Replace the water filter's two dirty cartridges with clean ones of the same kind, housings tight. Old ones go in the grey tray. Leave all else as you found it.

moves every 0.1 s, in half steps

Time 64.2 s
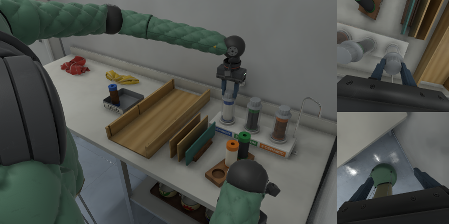C535 R533669353500600500559500419110e474658250 L552654502500600500423500564041e430572525

L498498499500612500500
L498498499500600500513
L498498499500564500500
hold
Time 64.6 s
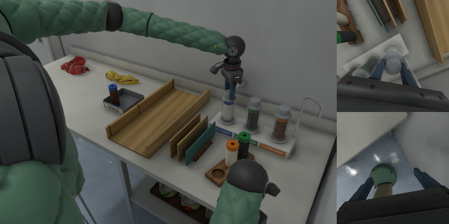C535 R533669353500600500559500419110e474658250 L552654502500600500481500598044e430569525

hold
L496496498500492500500
L496496498500456500500
L496496500500416500500
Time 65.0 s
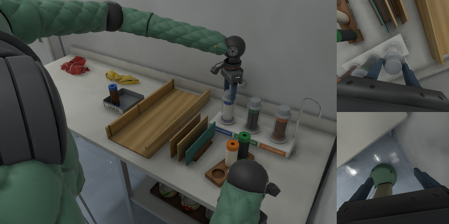C535 R533669353500600500559500419110e474658250 L552654502500600500469500595054e430570525

L497496501500400500500
L498496499501398498500
L498498499501396498500
L498498499500396500500
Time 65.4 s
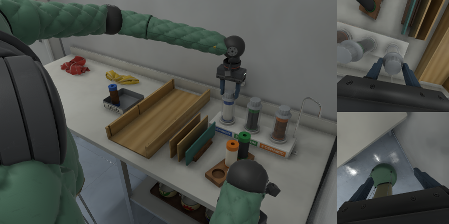C535 R533669353500600500559500419110e474658250 L552654502500600500411500545054e429573524

L498498499500396500500
L496498498500396500500
L498496499500396500500
L498496499500396500500e509514491
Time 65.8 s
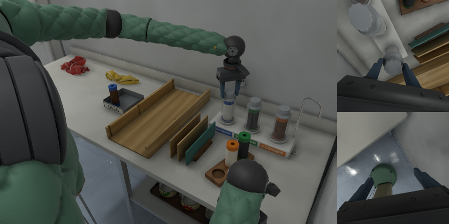C535 R533669353500600500559500419110e474658250 L552654502500600500405500470054e428577524

L496498498500394500500
L498496499500402500500
L498498499500440500500
hold
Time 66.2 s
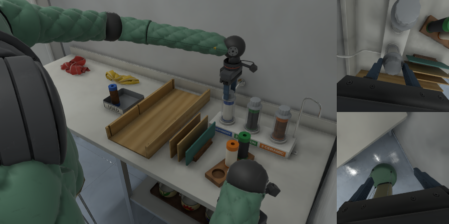C535 R533669353500600500559500419110e474658250 L552654502500600500443499418054e428579523

L496496498501496498500
L496496498501500498460
L497498501500500500460
L498498499500500500460
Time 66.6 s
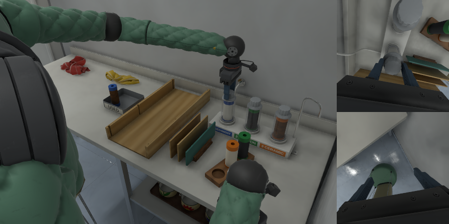C535 R533669353500600500559500419110e474658250 L552654502500600500445500417041e428579523

L498496499500502500460
L498498499500508500500
L498498499500538500500
L498498499500574500500
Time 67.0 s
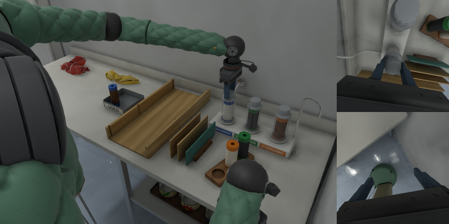C535 R533669353500600500559500419110e474658250 L552654502500600500435500424041e428579523

L498498499500590500500
L498498499500592500500
L498498499500592500500
L498498499500592500500
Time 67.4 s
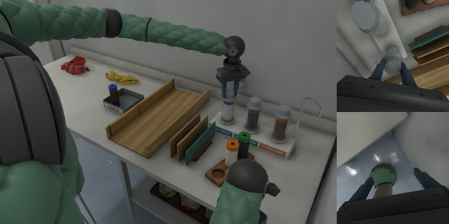C535 R533669353500600500559500419110e474658250 L552655502500600500402500483041e429575524

L498498499500592500500
L498498499500592500500
L496498498500592500500
L496498498500590500500
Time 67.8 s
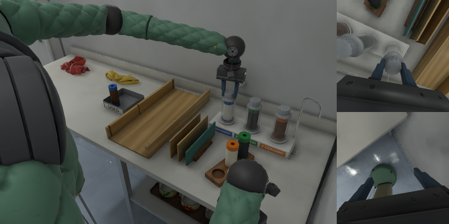C535 R533669353500600500559500419110e474658250 L552655502500600500413500550041e429572524

L498498499500578500500
L496498498500566500500
L496498498500558500500
L498498499500556500500
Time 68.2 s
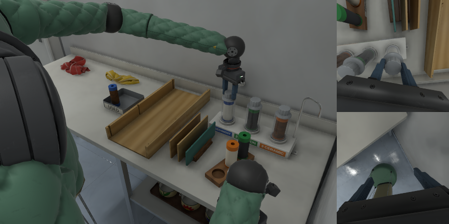C535 R533669353500600500559500419110e474658250 L551655502500600500448500585042e430571525

L498498499500536500500
hold
hold
L498498499501506498525
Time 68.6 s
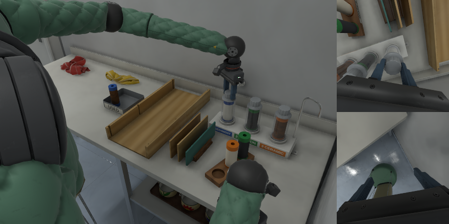C535 R533669353500600500559500419110e474658250 L552655502500600500461500592041e430570525

hold
L498498499500504500500
hold
hold
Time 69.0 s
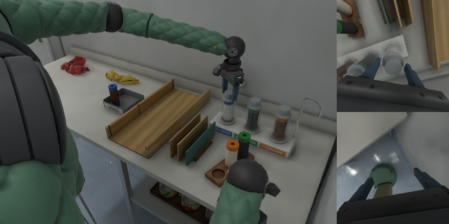C535 R533669353500600500559500419110e474658250 L552655502500600500462500593066e430570525

hold
L496492500
L496480500
L498466499
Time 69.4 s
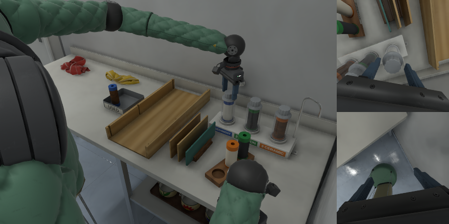C535 R533669353500600500559500419110e474658250 L552652502500600500462500593066e430569525

L502454496
L506446492
L526448480
L551456463
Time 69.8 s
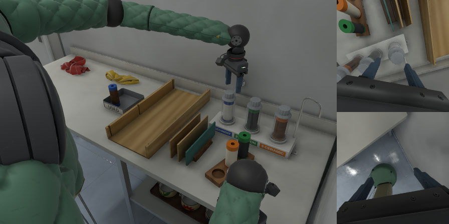C535 R533669353500600500559500419110e474658250 L556642499500600500463500593066e432565525

L573466448
L581472441
L582478439
L583480437
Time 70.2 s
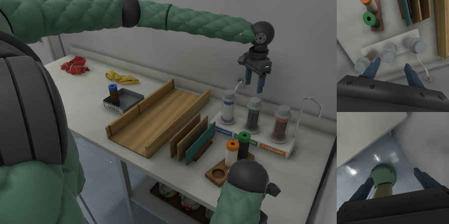C535 R534669353500600500559500419110e474658250 L574637486500600500462500593066e449564516

L579482440
L582480439
L576482445
L570482448
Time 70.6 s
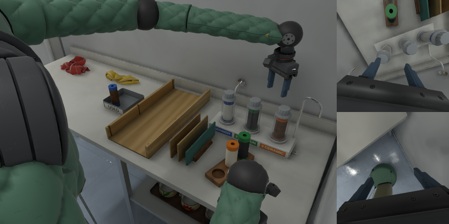C535 R533669352500600500559500419110e474658250 L592634474499600500462500593066e467562503

L552486462
L534490475
L513494489
hold
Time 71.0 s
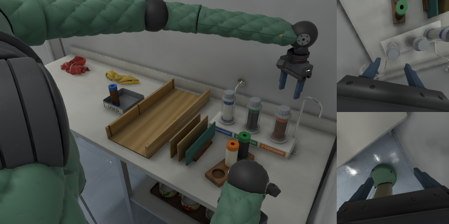C535 R533669352500600500559500419110e474658250 L599633468500600500462500593066e475562495

hold
hold
L498514499
L498532499
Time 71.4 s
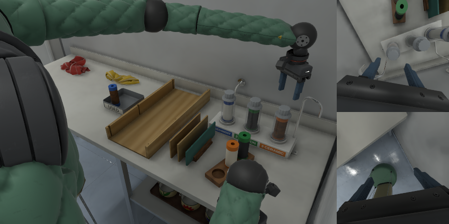C535 R533669353500600500559500419110e474658250 L599635468500600500463500593066e475562495

L497554501
L498564504
L496566503
L496552503
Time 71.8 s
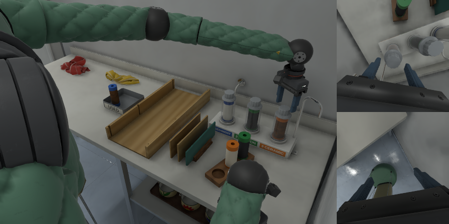C535 R533669352500600500559500419110e474658250 L599649469500600500462500593066e475569492

L496538500
L496526498
L496510500
L496500500
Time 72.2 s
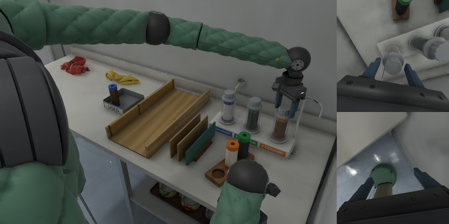C535 R533669353500600500559500419110e474658250 L599655469500600500462500593066e476572490

L497496501500500500460
L497496501500500500460
L496496500501500498460
L496496500501500498460
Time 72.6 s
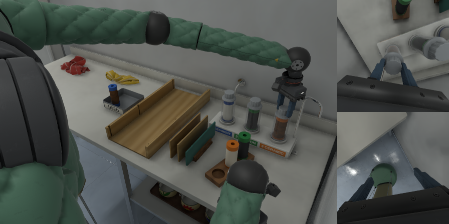C535 R533669353500600500559500419110e474658250 L599655469500600500462500593041e476572490

L497496501500500500460
L497496501500500500490
L496496498500500500490
L497496501500500500490
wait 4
L496496498500454500500
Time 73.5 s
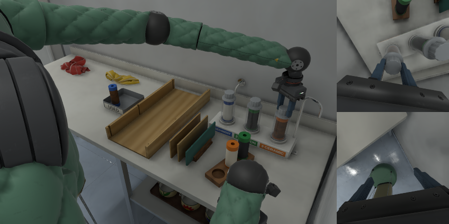C535 R533669352500600500559500419110e474658250 L599655469500600500462500593041e476572490

L496496498500410500500
L498496499498392499500
L496496498498392499500
L496496498498390499500
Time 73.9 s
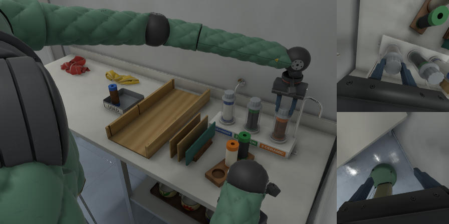C535 R533669353500600500559500419110e474658250 L599655469500600500410500544041e475574490

L498496499498392499500
L496496498498392499500
L496496498498392499500
L498496499498392499500
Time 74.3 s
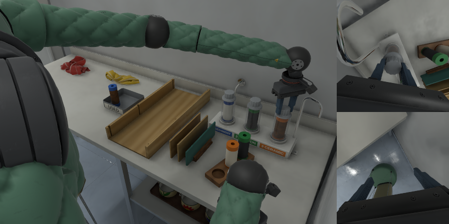C535 R533669353500600500559500419110e474658250 L599654469500600500407500463041e475575490

L498496499501394498500
L498496499501392498500
L498496499501390498500e508522480
L498496499501394498500
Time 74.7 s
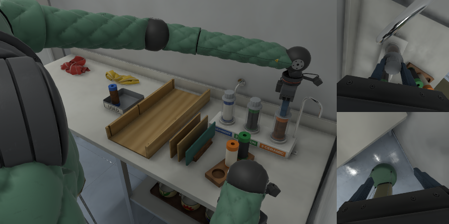C535 R533669353500600500559500419110e474658250 L598654469499600500462500407041e474578489

L498496499499394497500
L498496499501392498500
L498496499501392498500
L498496499501394498500
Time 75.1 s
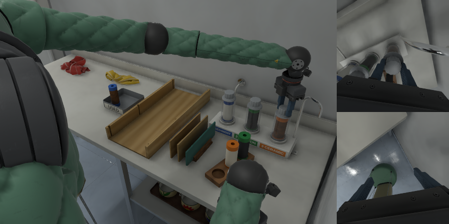C535 R533669353500600500559500419110e474658250 L598654469500600500540500408041e474581488

L498496499501390498500
L498496499501394498500
L498496499500394500500
L498496499500392500500
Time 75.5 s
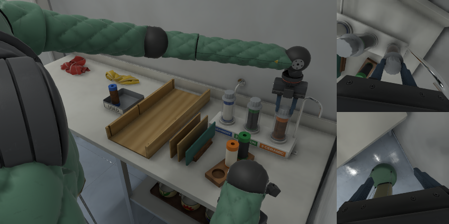C535 R533669353500600500559500419110e474658250 L599654469500600500594500467041e473584487

L498496499500392500500
L497496501500392500500e511524474
L497496501500392500500
L498496499498394499500
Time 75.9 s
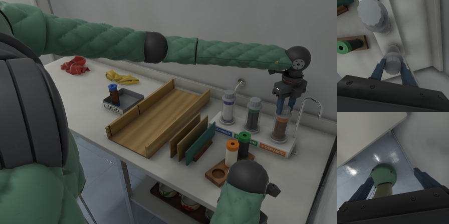C535 R533669352500600500559500419110e474658250 L599654469500600500589500546041e473589485

L498496499498398499513
L498496499498436499500
hold
hold
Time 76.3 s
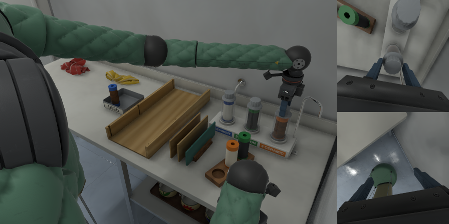C535 R533669353500600500559500419110e474658250 L599654469500600500557500582054e472591484

L496496500500508500500
L496496500500546500500
L496496500501588498500
L497496501501606498500
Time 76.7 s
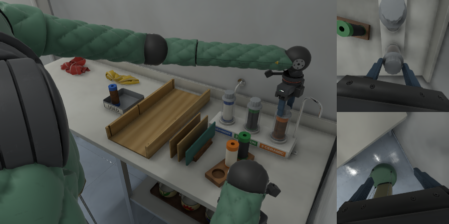C535 R533669352500600500559500419110e474658250 L599654469500600500582500558054e472590485

L497496501500608500500
L496496500500610500500
L496496500500610500500
L496496503500608500500
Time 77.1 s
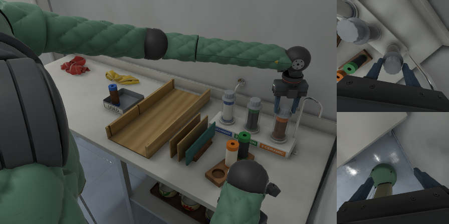C535 R533669353500600500559500419110e474658250 L599654469500600500598500479054e473585487

L496496503500608500500
L496496500500610500500
L496496500500610500500
L497496501500610500500
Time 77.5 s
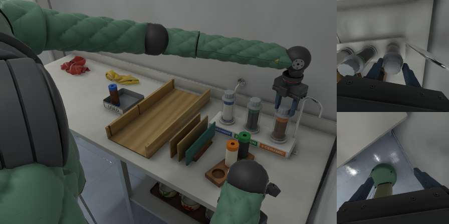C535 R533669353500600500559500419110e474658250 L599654469500600500551500414054e474581489

L497496501500608500500
L496496498500610500500
L496494500498610499500
L496496500498612499500e512498486
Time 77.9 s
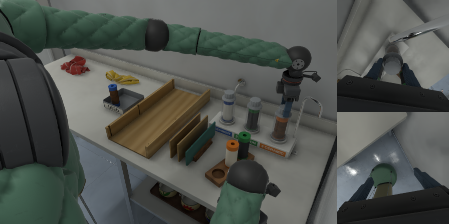C535 R533669352500600500559500419110e474658250 L599654469500600500471500404054e474578490

L496496500500610500500
L496498498500610500500
L497496501500610500500
L497496501500610500500
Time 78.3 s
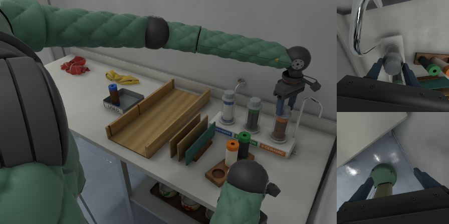C535 R533669353500600500559500419110e474658250 L599654469500600500410500457054e475576490

L497494501500610500500
L496496500500608500500
L496496500500610500500
L496496500498608499500
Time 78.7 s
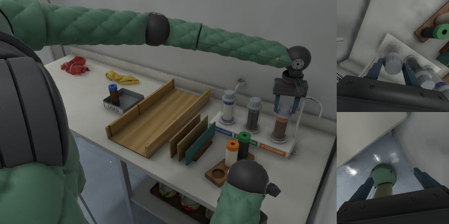C535 R533669353500600500559500419110e474658250 L599654469500600500407500537054e475573490

L497496501500612500500
L497496501500610500500
L498496499500602500500
L496498500500562500500
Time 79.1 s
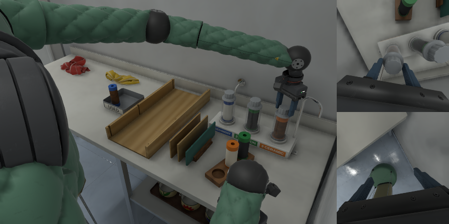C535 R533669353500600500559500419110e474658250 L599654469500600500464500593054e476571491

hold
hold
L497496501500500500460
L497496501500500500460
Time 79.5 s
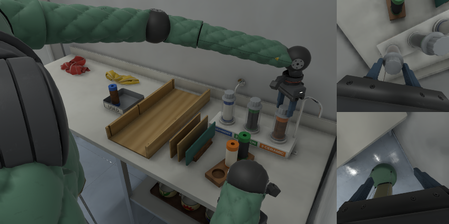C535 R533669353500600500559500419110e474658250 L599654469500600500473500596054e476571491

L496496500501500498460
L496496500501500498490
L496496500500500500490
L496496498500500500490
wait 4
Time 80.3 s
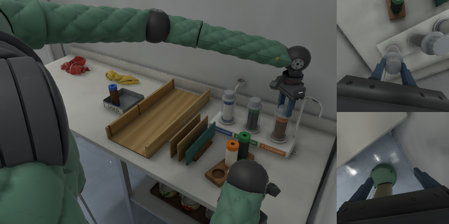C535 R533669353500600500559500419110e474658250 L599654469500600500473500596041e476570491

L496496500500454500500
L496496500500408500500
L496496500500390500500e510522481
L496496498498390499500
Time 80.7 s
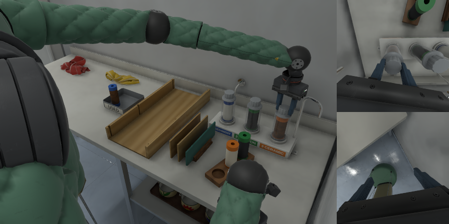C535 R533669353500600500559500419110e474658250 L599654469500600500427500569041e475572491

L496496498498388499500
L496496498498390499500
L496496498498388499500
L496496498498392499500
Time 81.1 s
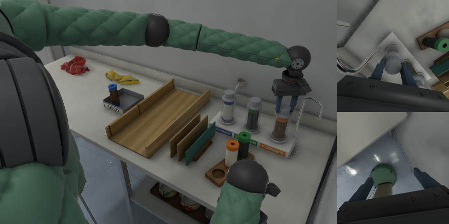C535 R533669353500600500559500419110e474658250 L599654469500600500400500492041e475574490

L498496499498390499500
L498496499498388499500
L498496499499388497500
L498496499501388498500
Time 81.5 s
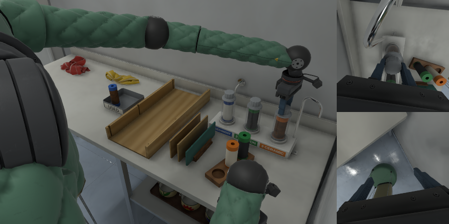C535 R533669352500600500559500419110e474658250 L598653469500600500438500421041e475576490

L498496499501388498500
L498496499501390498500e509522478
L498496499501390498500
L500496500501390498500
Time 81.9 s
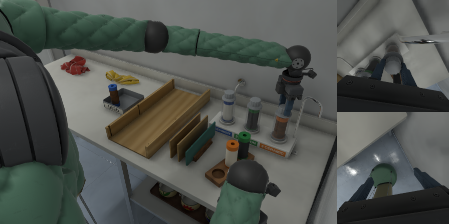C535 R533669353500600500559500419110e474658250 L598653469500600500517500401041e474580489

L500496500501390498500
L500496500501388498500
L499496502501388498500
L499496502501388498500
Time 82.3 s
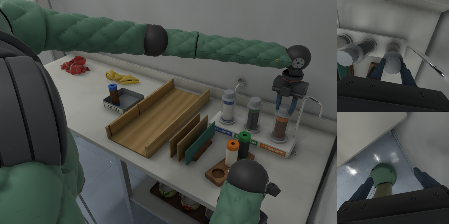C535 R533669352500600500559500419110e474658250 L598653469500600500584500446041e473583488

L497496501501390498500
L497496501500392500500
L497496501500388500500
L497496501500390500500
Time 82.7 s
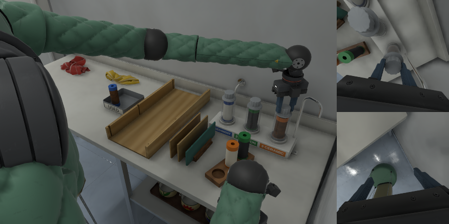C535 R533669353500600500559500419110e474658250 L599653469500600500597500526041e473586486

L497496501500390500500e509524473
L497496501500400500513
L497496501498438499500
L496496500499478497500
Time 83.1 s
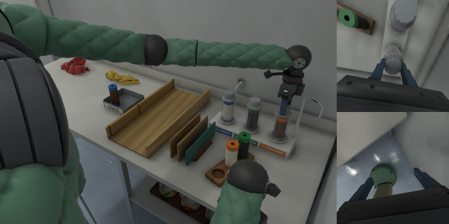C535 R533669352500600500559500419110e474658250 L599653469500600500558500581051e472591484

hold
L496498500500508500500
L498498499500546500500
L498496499500586500500
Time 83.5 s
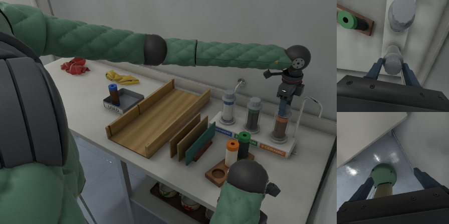C535 R533669353500600500559500419110e474658250 L599653469500600500569500572054e472590485

L497494501500602500500
L497494501500606500500
L496496500500610500500
L496496500500610500500
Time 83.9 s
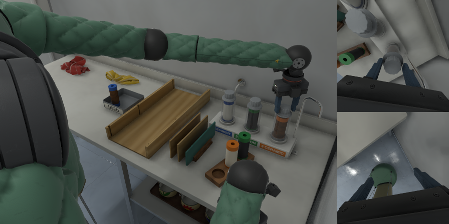C535 R533669352500600500559500419110e474658250 L599653469500600500600500501054e473586487

L496496503500608500500
L495498502500608500500
L496496500500608500500
L498496499500608500500
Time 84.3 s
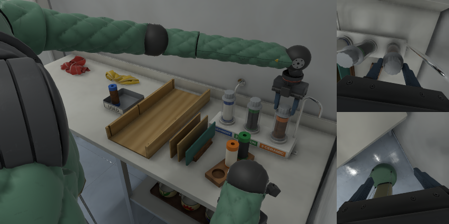C535 R533669353500600500559500419110e474658250 L599653469500600500569500428054e474582488

L497496501498608499500
L496496500498608499500
L496494500501610498500
L496494500501602498500
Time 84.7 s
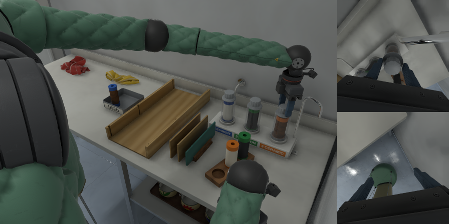C535 R533669353500600500559500419110e474658250 L599653469500600500495500400054e474578490

L497496501500564500500
hold
hold
L496498500500500500460
